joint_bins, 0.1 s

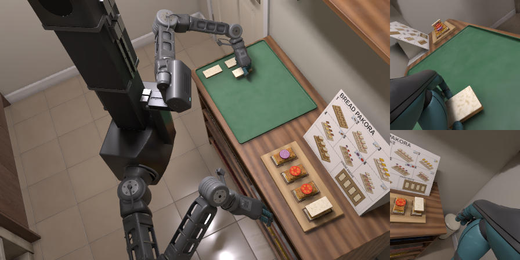R joints 91 68 -59 128 -102 95 -124, 451 -251 1134, 0 0 -100, 100 0 0, 96, tips 15 -12 123, 21 106 124, 4 106 125, -13 107 122. L joints 73 112 -101 94 137 -58 -95, 282 607 821, 0 1 -100, -60 80 1, 27, tips 16 -17 108, 16 -76 107, 6 -44 67, -10 -41 60. Torso joints 282. Base. Camera 541 -691 2404, -23 49 -84, 97 21 -14

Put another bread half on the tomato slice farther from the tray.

128 128 128 128 128 128 128 255 128 128 128 128 128 128 128 128 128 128 128 128 126 129 135 139 123 131 141 62 128 128 128 128 128 128 128 127 128 128 128 128 128 128 128 128
